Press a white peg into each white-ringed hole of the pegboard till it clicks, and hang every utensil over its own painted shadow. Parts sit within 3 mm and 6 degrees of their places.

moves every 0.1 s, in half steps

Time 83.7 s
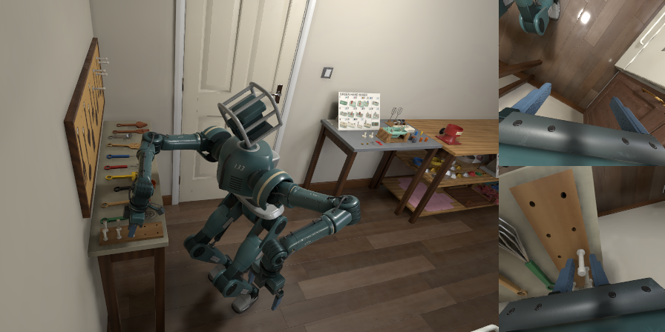C533 R417731459476597492532501405028e418673537 L546728403501600499565499424110e608656443

hold
hold
R500500500500500500472
hold
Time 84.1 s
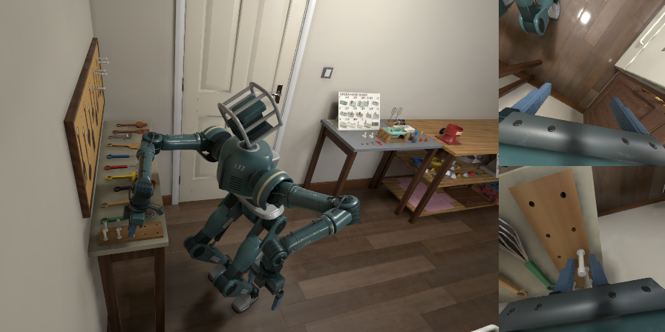C533 R417731459476597492532501405022e418673537 L546728403501600499565499424110e608656443

hold
hold
hold
hold
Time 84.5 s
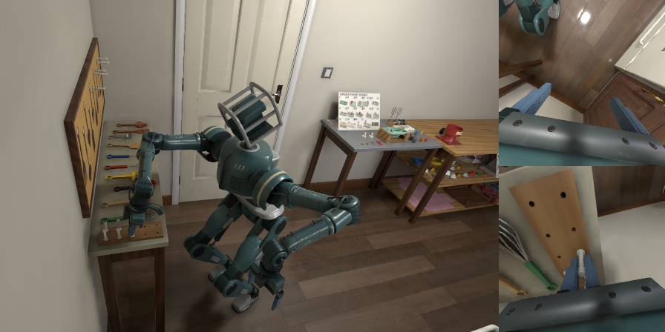C533 R417731459476597492532501405011e418673537 L546728403501600499565499424110e608656443

hold
hold
R500488500
R500476500
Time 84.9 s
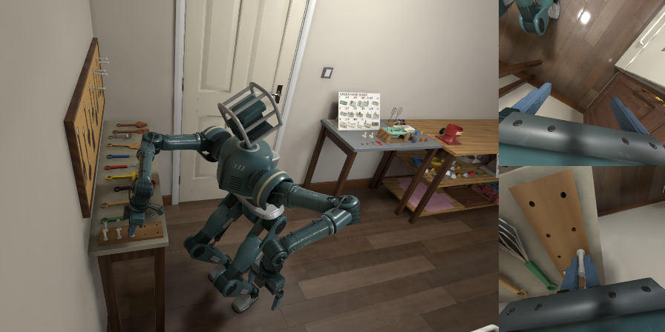C533 R417730459476597492532501405011e418673537 L546728403501600499565499424110e608656443

R498464500e503476505
R495456505499500504500
R488440521496500511500
R478428539494498518500
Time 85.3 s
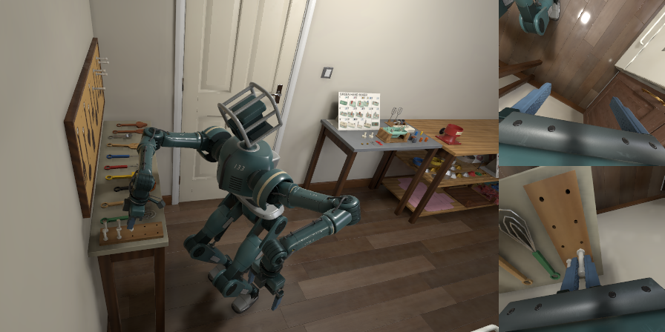C533 R416721461472596491532501405011e418667540 L546728403501600499565499424110e608656443

R462420563491498526500
R452420582489500533500e476446591
R448424591487500537500
R446426593487500537500
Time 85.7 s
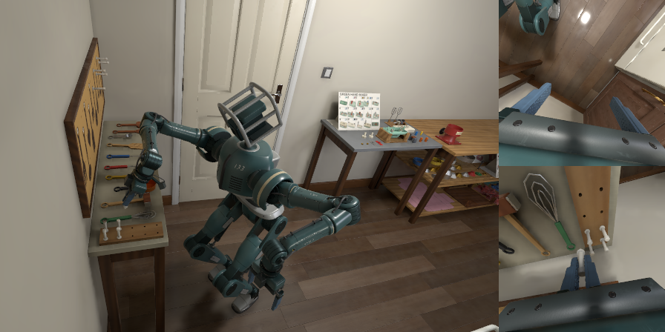C533 R407704476452586483533500406011e413657558 L546728403501600499565499424110e608656443

R446426593487500537500
R446424595487500537500e495478611
R446422593489500537500e501484610
R448418591489500537500e507494609
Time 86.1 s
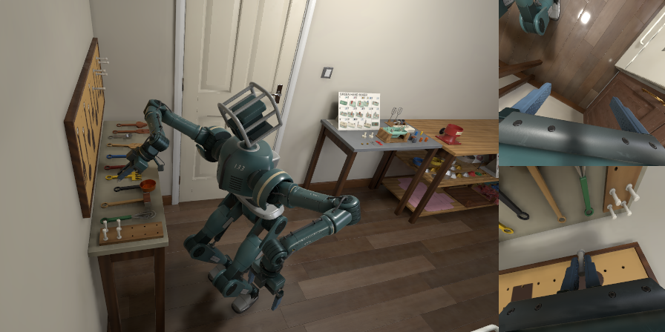C533 R395688496431568475534500406011e411652581 L546728403501600499565499424110e608656443

R451416590487500537500e511506608
R454414591487500537500e514516607
R455412589487502535500e518524603
R457410589487502537500e521534598
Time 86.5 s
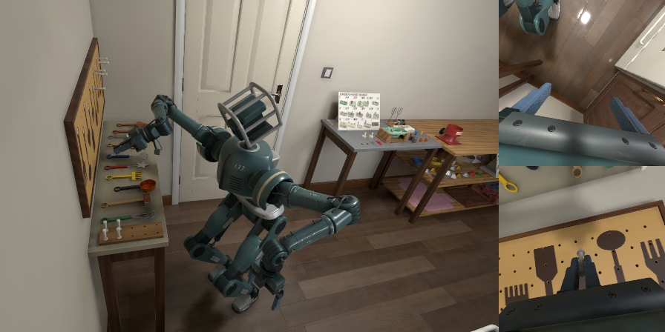C533 R387672513417548470534501406011e414655604 L546728403501600499565499424110e608656443

R462410592485502538500e524546595
R466410593485500538500e529552590
R471410594487500537500
R475408593487502537500
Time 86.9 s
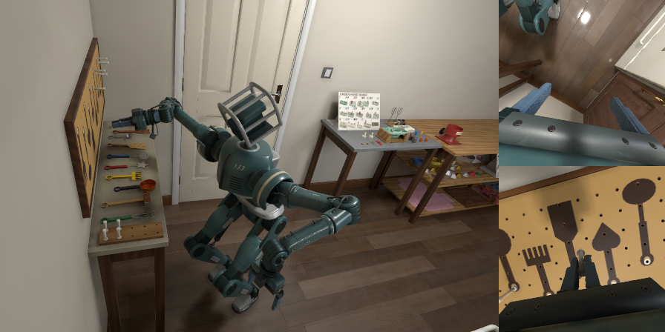C533 R379653532408521467533500406011e420666623 L546728403501600499565499424110e608656443

R475408595485502538500
R475410595485502538500
R472414590487500537500
R465420579489500533500
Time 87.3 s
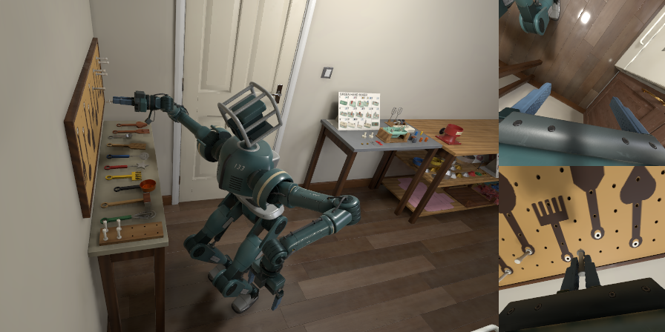C533 R373632555406489468533500405011e427680635 L546728403501600499565499424110e608656443

R457438556491502524500
R454460532494502518500
R455480508
R462494496499500504500
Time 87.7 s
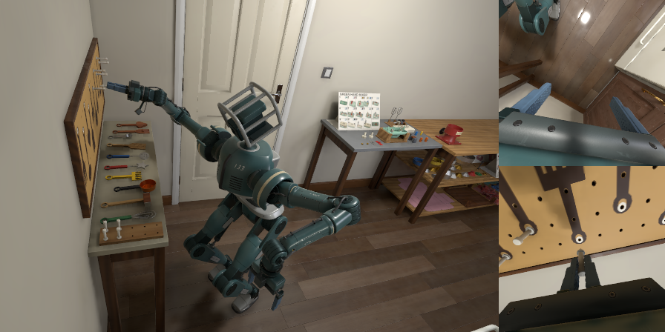C533 R364623563408475469532500405011e429683637 L546728403501600499565499424110e608656443

R480498492
hold
R500500500
hold
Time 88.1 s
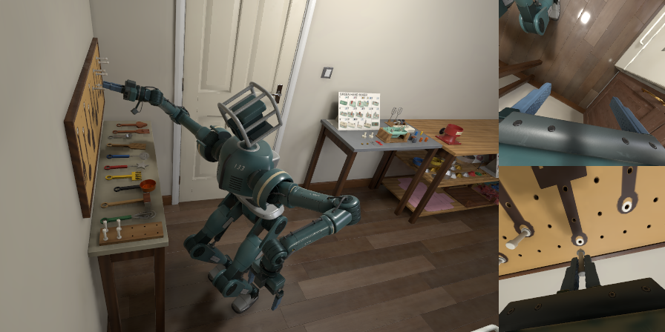C533 R362623562408474469532500405011e428682636 L546728403501600499565499424110e608656443

R498500500
R487502497502498498500
R478504490503498495500
R475504489
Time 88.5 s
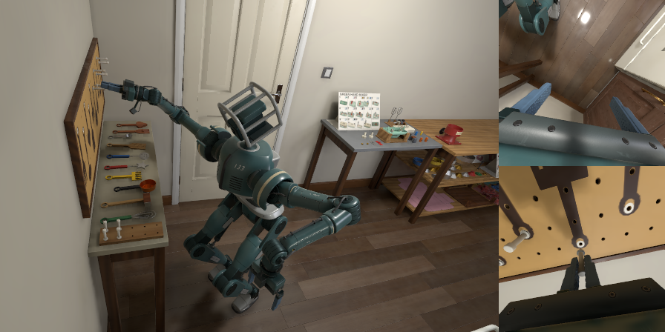C533 R359623561408476468532501405011e428681636 L546728403501600499565499424110e608656443

R480502492500500498500
R485500495
R489500496
R491500496
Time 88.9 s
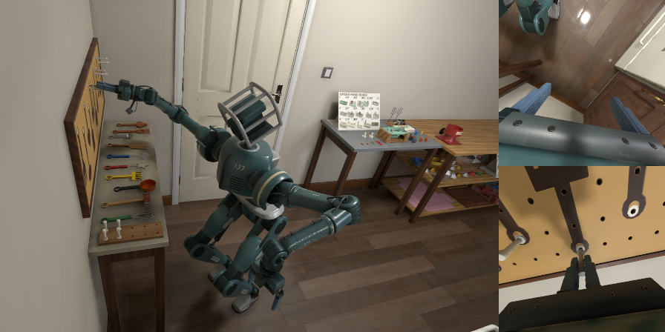C533 R356623560408477468532500405011e426680634 L546728403501600499565499424110e608656443

R491500498
hold
hold
R496500499
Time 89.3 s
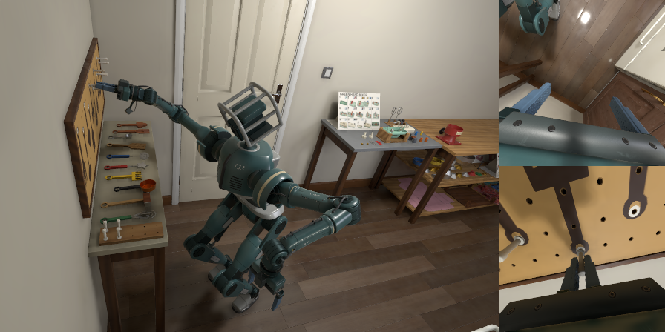C533 R355623560408477468532500405011e426680634 L546728403501600499565499424110e608656443

hold
R493500497
R487502495
R478502492
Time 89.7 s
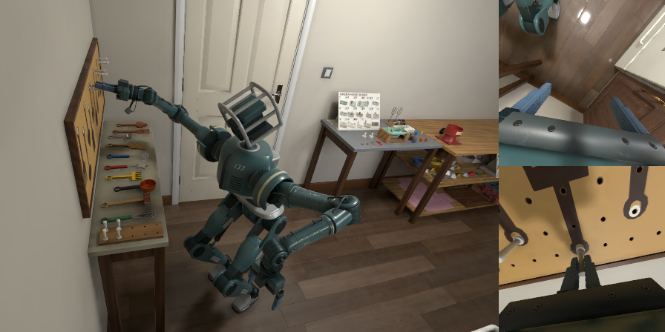C533 R354623559408477468532500405011e426679634 L546728403501600499565499424110e608656443

R472504492
R465506489
R459510488
R458512486
